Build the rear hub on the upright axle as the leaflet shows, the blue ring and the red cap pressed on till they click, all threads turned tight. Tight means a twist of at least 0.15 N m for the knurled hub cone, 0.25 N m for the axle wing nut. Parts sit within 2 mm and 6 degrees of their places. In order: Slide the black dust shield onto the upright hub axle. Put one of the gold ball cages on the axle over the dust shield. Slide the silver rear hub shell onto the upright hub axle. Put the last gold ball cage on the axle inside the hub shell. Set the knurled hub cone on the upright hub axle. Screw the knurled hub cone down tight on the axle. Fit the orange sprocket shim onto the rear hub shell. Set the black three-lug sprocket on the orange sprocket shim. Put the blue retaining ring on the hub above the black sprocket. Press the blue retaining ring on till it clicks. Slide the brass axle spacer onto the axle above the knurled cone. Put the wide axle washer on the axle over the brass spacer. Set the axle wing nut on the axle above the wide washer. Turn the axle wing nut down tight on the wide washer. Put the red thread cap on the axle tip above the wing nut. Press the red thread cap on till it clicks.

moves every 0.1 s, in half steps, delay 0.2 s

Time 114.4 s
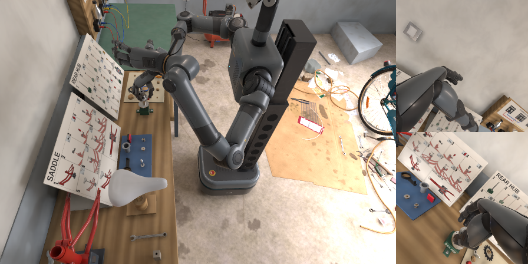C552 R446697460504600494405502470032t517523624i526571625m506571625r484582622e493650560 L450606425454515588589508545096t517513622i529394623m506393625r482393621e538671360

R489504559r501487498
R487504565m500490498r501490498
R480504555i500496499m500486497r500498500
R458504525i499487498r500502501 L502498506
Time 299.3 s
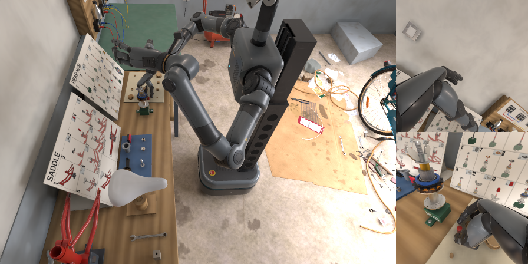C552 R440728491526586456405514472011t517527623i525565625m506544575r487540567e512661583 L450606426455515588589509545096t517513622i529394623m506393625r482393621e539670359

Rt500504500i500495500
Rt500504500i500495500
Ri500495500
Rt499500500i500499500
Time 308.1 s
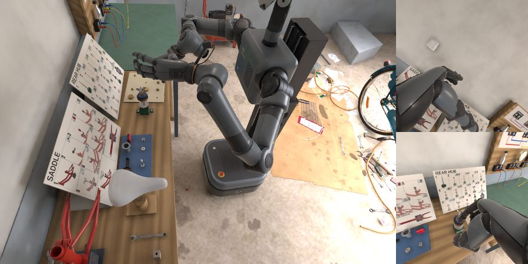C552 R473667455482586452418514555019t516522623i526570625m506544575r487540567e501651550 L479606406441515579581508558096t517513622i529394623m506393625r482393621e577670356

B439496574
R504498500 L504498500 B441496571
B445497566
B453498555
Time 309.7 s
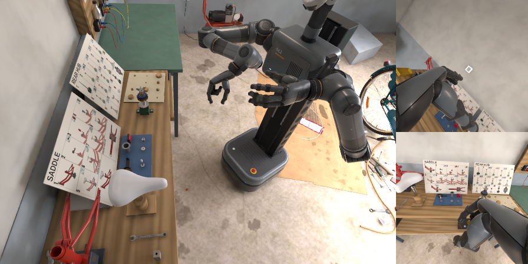C552 R531667427500586449403514522019t516522623i526570625m506544575r487540567e523651527 L554605385416515553554509583096t517513622i529394623m506393625r482393621e665670372

hold
R506500502 L508502503
R504506502 L506506502
R502514502e500514498 L502512502e488510499
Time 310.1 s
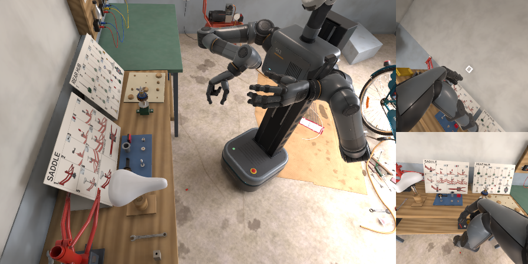C552 R531667427501586449403514522019t516522623i526570625m506544575r487540567e523651526 L554606384416515553554509584096t517513622i529394623m506393625r482393621e665670372

R500520502e500522496 L502520502e486518497
R502526500e500528496 L502528500e488526497
R502530500e500532496 L504532500e488530497
R504538500e500540496 L504538500e488536499
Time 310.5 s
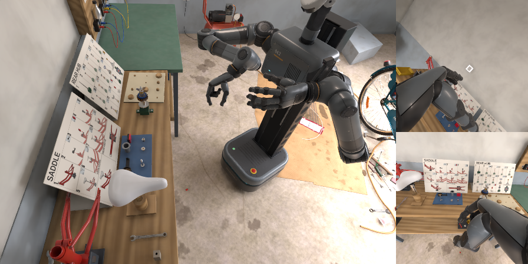C552 R530671427501586449403514522019t516522623i526570625m506544575r487540567e523655527 L553610385416516553554508584096t517513622i529394623m506393625r482393621e665674372

R504544502e500544498 L504544502e488542499
R502550502e500548498 L504550502e490546501
R502556502e500550500 L504554500e492550501
R502554500e500550498 L504552500e492550501
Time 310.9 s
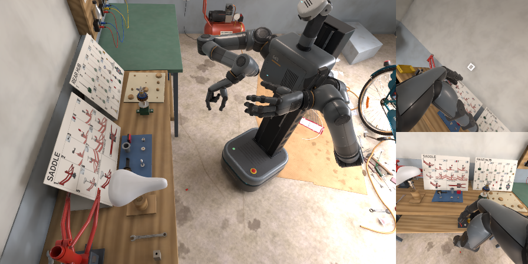C552 R531681427501586449403514522019t516522623i526570625m506544575r487540567e523664527 L554619385416516553554508584096t517513622i529394623m506393625r482393621e666683373

R502546500e500546496 L504546502e490544499
R504544502e500546496 L504544502e490542499
R504542502e500544498 L504544502e490542499
R502544502e500544498 L504544500e490542499
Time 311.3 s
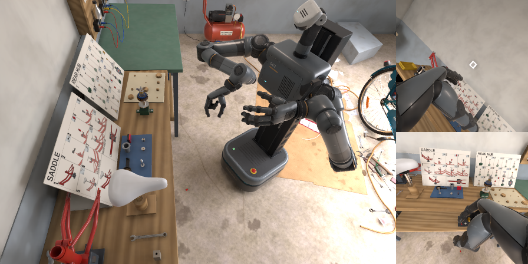C552 R531691427501586449403514522019t516522623i526570625m506544575r487540567e523674527 L554629385416515553554509584096t517513622i529394623m506393625r482393621e666693373

R502540500e500542496 L502540500e488540497
R502540500e500544496 L502542500e488540497
R502544500e500546496 L504546502e488544499
R502548502e500548498 L504548502e490546499
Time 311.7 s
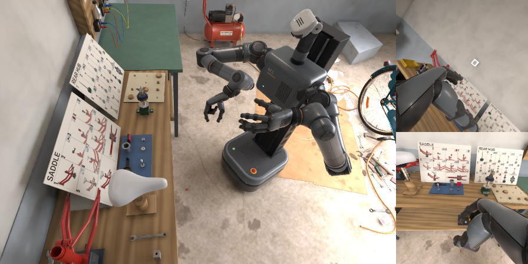C552 R531700427501586449403514522019t516522623i526570625m506544575r487540567e523683527 L554638385416515553554509584096t517513622i529394623m506393625r482393621e666702373

R504548502e500548498 L504546500e490546499
R504548502e500548498 L502548500e490546499
R502544500e500546496 L502544500e490544499
R502540500e500542496 L504542502e490540499
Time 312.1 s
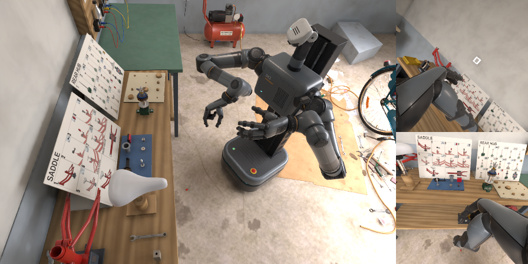C552 R531710427501586449403514522019t516522623i526570625m506544575r487540567e523693527 L554648385416515553554509584096t517513622i529394623m506393625r482393621e666712373

R502540500e500540498 L504540502e490540499
R504540502e500542498 L504540502e490540499
R502540502e500542498 L502540500e490538499
R502542500e500542498 L502542500e492540499
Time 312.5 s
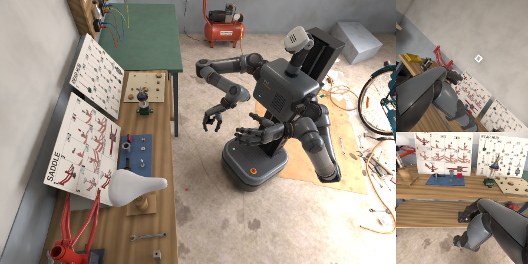C552 R531719427501586449404514522019t516522623i526570625m506544575r487540567e523702527 L554657385416515553554509584096t517513622i529394623m506393625r482393621e666721373

R502542500e500540498 L504540500e492540499
R502540502e500540498 L504540502e490540499
R502538502e500542498 L504540502e490540499
R502538500e500542496 L502540502e490538497
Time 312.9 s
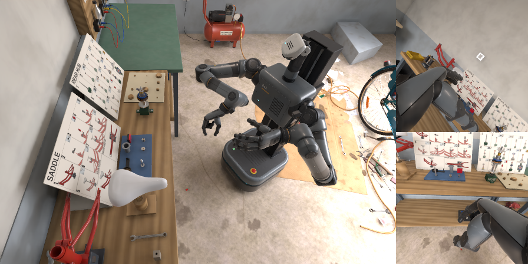C552 R531728427501586449403514522019t516522623i526570625m506544575r487540567e523710527 L554666385416515553554509584096t517513622i529394623m506393625r482393621e666729373

R502542500e500544496 L502542500e490540497
R504546500e500546498 L504546500e490544499
R502546502e500546498 L504544500e492544499
R502544502e500546498 L502544502e492544499
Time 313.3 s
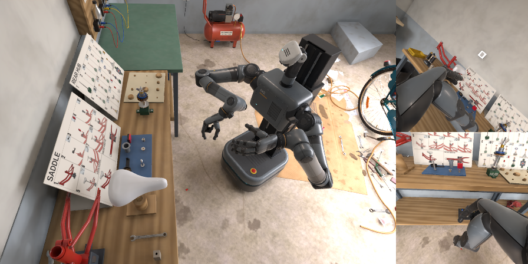C552 R531736427501586449404514522019t516522623i526570625m506544575r487540567e523720527 L554675385416515553554508584096t517513622i529394623m506393625r482393621e666738373

R502542502e500544498 L502542500e490542499
R502544500e500544498 L502544500e492544499
R502546500e500546498 L504546500e494544500
R502544500e500546498 L504546502e492544499
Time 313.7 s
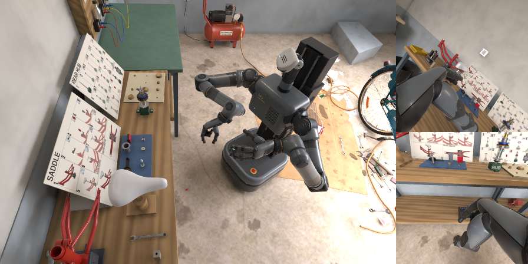C552 R531746427501586449403514522019t516522623i526570625m506544575r487540567e523729527 L554684385416515553554509584096t517513622i529394623m506393625r482393621e665748373

R502544502e500546498 L504544502e492544499
R502544502e500546498 L502544502e490544499
R502544500e500546498 L502544500e492542499
R502544500e500544498 L502544500e492542499
